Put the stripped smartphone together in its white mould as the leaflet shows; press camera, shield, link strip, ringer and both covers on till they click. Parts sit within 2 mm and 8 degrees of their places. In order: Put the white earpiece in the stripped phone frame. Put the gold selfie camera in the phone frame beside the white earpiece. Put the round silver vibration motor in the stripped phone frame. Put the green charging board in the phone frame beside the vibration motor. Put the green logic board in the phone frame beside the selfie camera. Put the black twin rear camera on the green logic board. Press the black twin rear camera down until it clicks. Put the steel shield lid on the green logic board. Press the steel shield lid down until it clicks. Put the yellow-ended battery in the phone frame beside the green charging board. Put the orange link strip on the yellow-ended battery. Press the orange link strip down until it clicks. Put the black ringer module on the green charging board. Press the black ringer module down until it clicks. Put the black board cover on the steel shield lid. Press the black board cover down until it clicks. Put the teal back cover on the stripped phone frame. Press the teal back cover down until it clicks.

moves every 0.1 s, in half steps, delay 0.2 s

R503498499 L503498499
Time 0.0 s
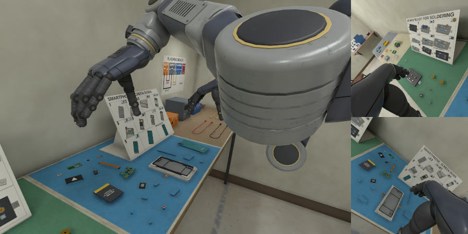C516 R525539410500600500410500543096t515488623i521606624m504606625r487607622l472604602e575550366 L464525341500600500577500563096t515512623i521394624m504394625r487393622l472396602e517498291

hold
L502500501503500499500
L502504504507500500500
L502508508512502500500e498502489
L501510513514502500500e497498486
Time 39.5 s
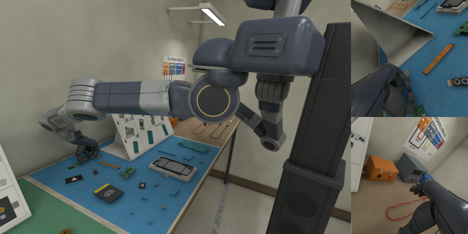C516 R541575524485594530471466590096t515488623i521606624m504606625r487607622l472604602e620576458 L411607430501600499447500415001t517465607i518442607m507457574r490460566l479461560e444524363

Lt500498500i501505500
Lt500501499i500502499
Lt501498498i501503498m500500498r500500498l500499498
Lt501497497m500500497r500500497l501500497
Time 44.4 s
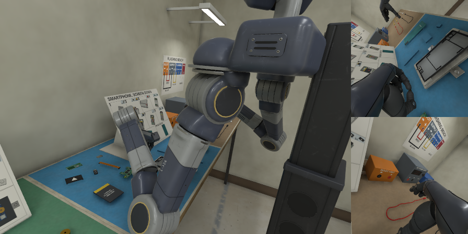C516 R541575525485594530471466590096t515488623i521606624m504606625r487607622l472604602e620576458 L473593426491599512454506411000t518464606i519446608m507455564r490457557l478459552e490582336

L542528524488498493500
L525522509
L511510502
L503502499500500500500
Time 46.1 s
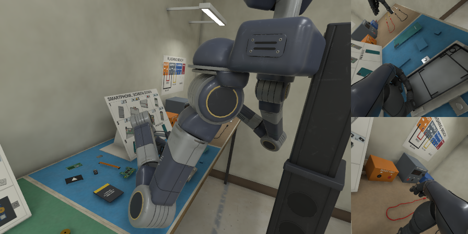C516 R541575525485594530471466590096t515488623i521606624m504606625r487607622l472604602e620576458 L485603433499600499456499410000t518464606i519446608m507455564r490457557l478459552e488582343

Lt499500500i500501500
Lt500502500i500498500
Lt500503501i500497500
Lt500504500i499494500m500500501r500500501l500500501
Lt500501500i499495500m500501505r500500503
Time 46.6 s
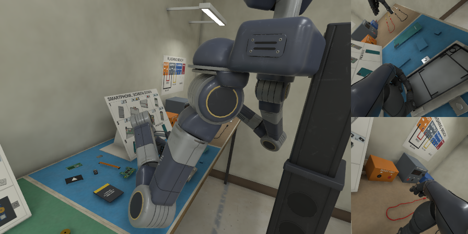C516 R541575525485594530471466590096t515488623i521606624m504606625r487607622l472604602e620576458 L485602433499600499456499410000t517465606i519446608m507455564r490457557l478459552e488582343

Lm500500506r500500504l501503503
Lm500500506r500502505l501502504
L501496498m500500505r500501503l500501502
L501492498m500500502r500500502l500500502
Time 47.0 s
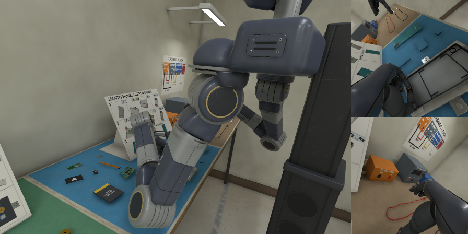C516 R541575525485594530471466590096t515488623i521606624m504606625r487607622l472604602e620576458 L485602433499600499456499410004t517467606i518440608m507456568r490458560l478459554e488582343

L499482494m499500502r500500502l500500502
L496468488m499500502l501501502
L495468485l500500502
Lm500500501r500501501
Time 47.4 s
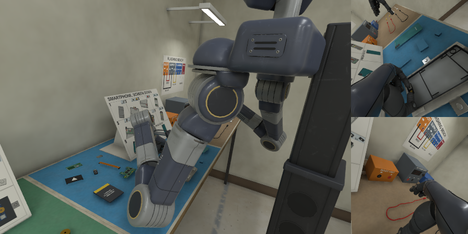C516 R541575525485594530471466590096t515488623i521606624m504606625r487607622l472604602e620576458 L485601433499600500456499410004t517467606i518439608m507456572r490458563l478461557e487582344

L500496496r500501501
Lr500501501
hold
L497502501501484498500
L496510502501456498500
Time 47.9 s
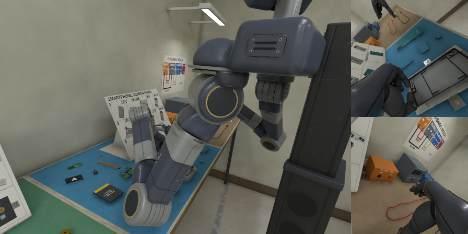C516 R541575525485594530471466590096t515488623i521606624m504606625r487607622l472604602e620576458 L484596431499600500456499410004t517467606i518439608m506456574r490460565l478461559e485581343

L496514502500436500500
L498512503499430502500
L497514505499430502500
L493512503502444501500e560510503
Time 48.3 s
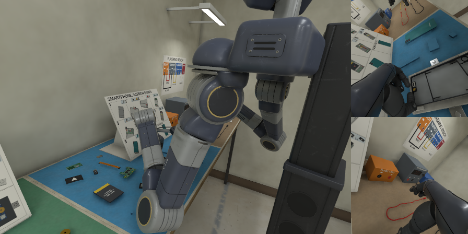C516 R541575524485594530471466590096t515488623i521606624m504606625r487607622l472604602e620576458 L483598432501600500484500401004t517467606i518439608m506456574r490460566l478461559e496585343

L496506500502470501500e519502493
hold
hold
hold
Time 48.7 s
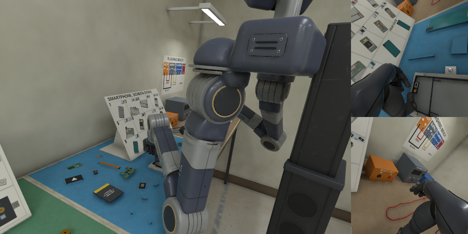C516 R542575525485594530471466590096t515488623i521606624m504606625r487607622l472604602e620576458 L482601433500600500523500403004t517467606i518439608m506456574r490460566l478461559e508588344

hold
L499500497501500498500
hold
hold
hold
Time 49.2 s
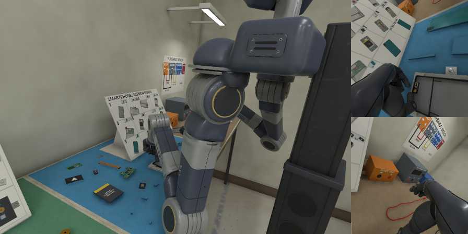C516 R541575525485594530471466590096t515488623i521606624m504606625r487607622l472604602e620576458 L482601433501600500523500403004t517467606i518439608m506456574r490460566l478461559e508588344

L501502498
L502504501499500502500
L502508501
L501510498500500500500e499498494
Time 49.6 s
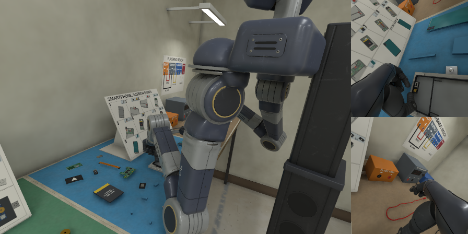C516 R541575525485594530471466590096t515488623i521606624m504606625r487607622l472604602e620576458 L482601433501600500524500403004t517467606i518439608m506456574r490460566l478461559e509588344

L501506498e494498494
L500504500e497500501
L501504503e500500504
Le500500504
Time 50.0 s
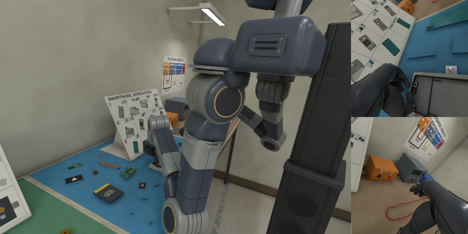C516 R541575524485594530471466590096t515488623i521606624m504606625r487607622l472604602e620576458 L482602433500600500524500403004t517466605i518439608m506456574r490460566l478461559e508588343

Lt501501502
hold
hold
L501500498e502500504
L502492497e501500506
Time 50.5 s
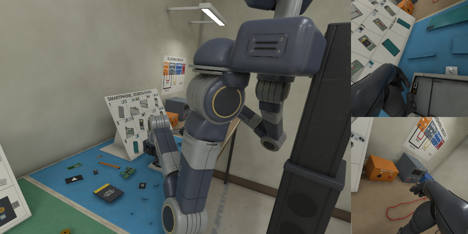C516 R541575524485594530471466590096t515488623i521606624m504606625r487607622l472604602e620576458 L482602434500600500524500403004t517466605i518439608m506456574r490460566l478461559e508588344

L504476490t501501502e502500508
L504464486e500500512
L505474489t500500499e499500509
Le498500503
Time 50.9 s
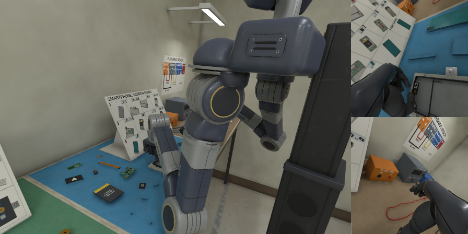C516 R541576525485594530471467590096t515488623i521606624m504606625r487607622l472604602e620576458 L482600433501600500524500403005t518467607i518439608m506456574r490460566l478461559e508588345

hold
hold
hold
hold
hold
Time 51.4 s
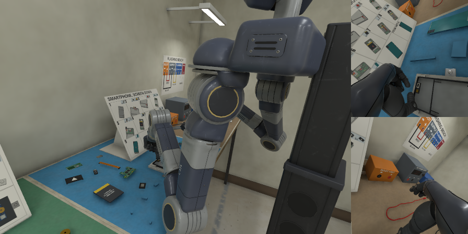C516 R541575525485594530471466590096t515488623i521606624m504606625r487607622l472604602e620576458 L483597432501600500524500403005t518467606i518439608m506456574r490460566l478461559e508588346

hold
L500476496500512500500
L502450489500524500500
L503432473500538500500
L504424453500548500500
L506424431500552500500
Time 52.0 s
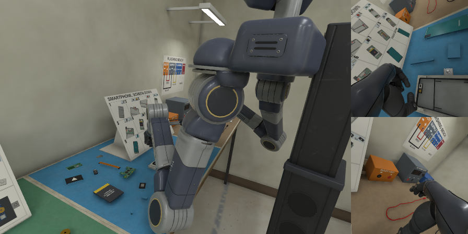C516 R541575525485594530471466590096t515488623i521606624m504606625r487607622l472604602e620576458 L483590430500600500511500401005t518467606i518439608m506456574r490460566l478461559e499586345

L510430414500552500500
L512442403501550498500e464474460
L511452400499548497500e462466440
L507466410498538499500e467462432
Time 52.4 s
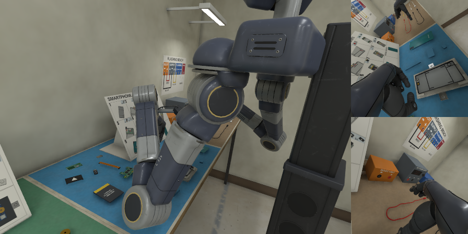C516 R541575525485594530471466590096t515488623i521606624m504606625r487607622l472604602e620576458 L484574415499600500473500404005t518467606i518439608m506456574r490460566l478461559e485581342

L506478428498528499500e480468435
L505490458498516499500e490480460
Le497492486
hold
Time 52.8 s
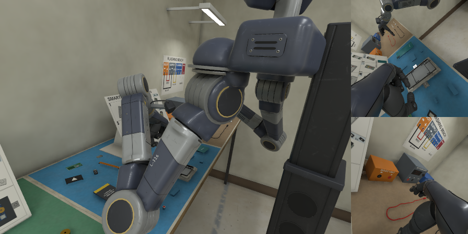C516 R541575524485594530471466590096t515488623i521606624m504606625r487607622l472604602e620576458 L486567397499600500449500414005t518467606i518439608m506456574r490460566l478461559e479574329

hold
hold
hold
L501500498501500498500
L504498500503502499500
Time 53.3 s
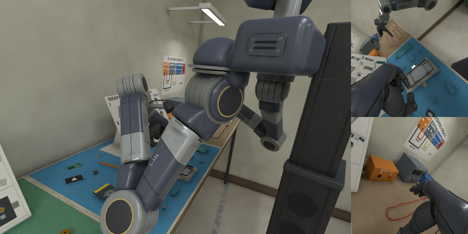C516 R541575524485594530471466590096t515488623i521606624m504606625r487607622l472604602e620576458 L486567397500600500448500414005t518467606i518439608m506456574r490460566l478461559e479573327

L507496504506506499500e495496497
L509494508508508498500e494494494
L514492511509510496500e497494493
L518490516515514495500e498494492
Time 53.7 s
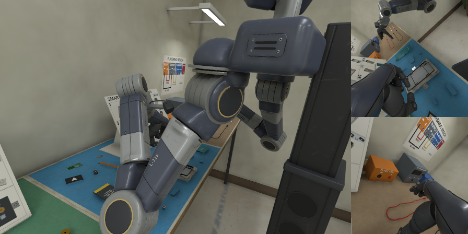C516 R541576524485594530471466590096t515488623i521606624m504606625r487607622l472604602e620576458 L487567398501600503446503416005t518467606i518439608m506456574r490460566l478461559e479573327

L522486518519516493500e499494487
L522482521521516492500e497492486
L527478524525518490500e496490483
L531474526529518488500e498490480
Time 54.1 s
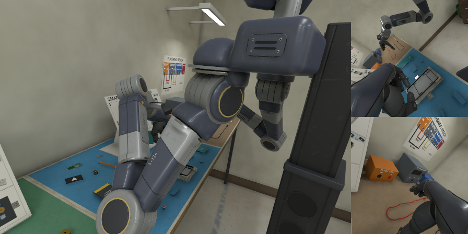C516 R541575524485594530471466590096t515488623i521606624m504606625r487607622l472604602e620576458 L491564402506599514437515423005t518467606i518439608m506456574r490460566l478461559e478571325

L529468528533516485500e500488478
L528464530534514484500e500486478
L526458530536510480500e501486477
L521454530538504477500e503486473
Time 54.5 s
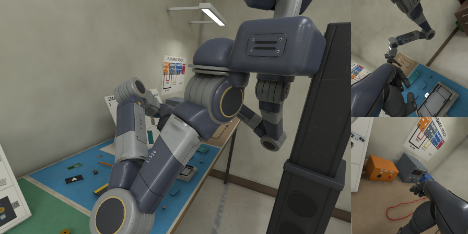C516 R541575524485594530471466590096t515488623i521606624m504606625r487607622l472604602e620576458 L498558410518592534431537438005t518467606i518439608m506456574r490460566l478461559e477568321

L516450531539500475500e504484472
L506444532539494472500e505484473
L495444535536486466500e507486474
L482446536534478462500e512488474
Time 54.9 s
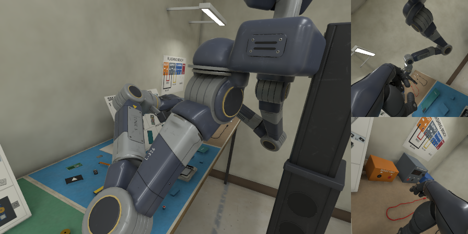C516 R541575524485594530471466590096t515488623i521606624m504606625r487607622l472604602e620576458 L502546418534574558438564454005t518467606i518439608m506456574r490460566l478461559e477565315

L467450533528470459500e516490475
L451462533522462455500e519492474
L437478531514456452500e519494477
L425500528506452449500e523496479
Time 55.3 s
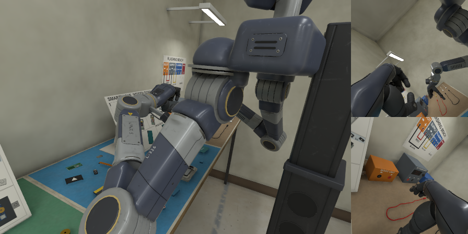C516 R541575524485594530471466590096t515488623i521606624m504606625r487607622l472604602e620576458 L497534427539547579469587463005t518467606i518439608m506456574r490460566l478461559e479561309

L418528524497450446500e525500480
L422556519486452439500e529504485
L438578513478456434500e530510490
L460592508471462434500
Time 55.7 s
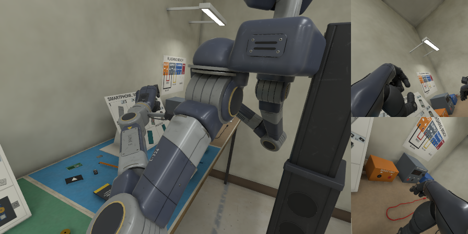C516 R541575524485594530471466590096t515488623i521606624m504606625r487607622l472604602e620576458 L479536434524534591520590461005t518467606i518439608m506456574r490460566l478461559e483560304

L473598502462466448500e523518501
L472596492454472471500e512510503
L471590479448482496500e500500500
L471576467446492513500e492492497
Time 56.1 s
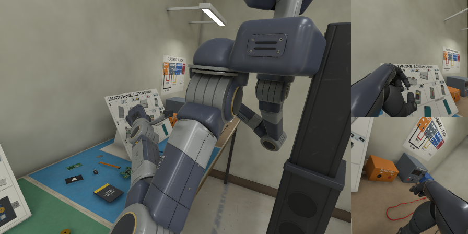C516 R541575524485594530471466590096t515488623i521606624m504606625r487607622l472604602e620576458 L469558435515548586566561455005t518467606i518439608m506456574r490460566l478461559e489563303

L477564462447502521500e488490497
L486556458448512522500e487490499
L495552456451520521500e487490499
L505546456452526519500e488492500
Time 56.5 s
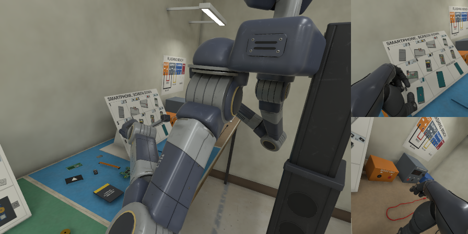C516 R541575524485594530471466590096t515488623i521606624m504606625r487607622l472604602e620576458 L463575427506579561563545436005t518467606i518439608m506456574r490460566l478461559e489562302

L516538453456532517500e488492500
L523530453461538513500e487490499
L527524453465542511500e487490499
L530516453469546511500e488490500
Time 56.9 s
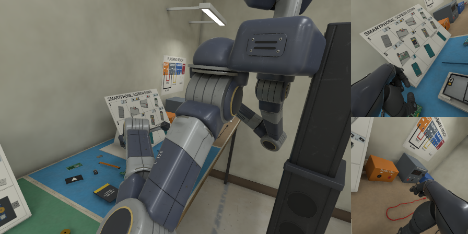C516 R541576524485594530471466590096t515488623i521606624m504606625r487607622l472604602e620576458 L465586416504595530541526413005t518467606i518439608m506456574r490460566l478461559e487560302

L533510455473550509500e488492500
L534504458479552508500e487492501
L534500458482552505500e488492500
L535496460486550503500e488492500
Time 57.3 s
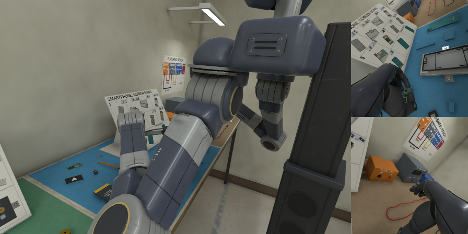C516 R541575524485594530471466590096t515488623i521606624m504606625r487607622l472604602e620576458 L472589405503600507505507400005t518467606i518439608m506456574r490460566l478461559e484558301

L532492464492550502500e487492501
L531488465494548501500e489494502
L528486468497546501500e491494504
L525486471497544501500e491494504
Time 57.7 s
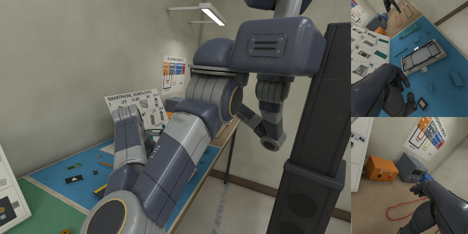C516 R541576524485594530471466590096t515488623i521606624m504606625r487607622l472604602e620576458 L479588396501600498467498406005t518467606i518439608m506456574r490460566l478461559e483556301

L522488473500540500500e492494502
L519488477501534498500e493494500
L518488478501530498500e493496500
L516488482503528499500e494496501
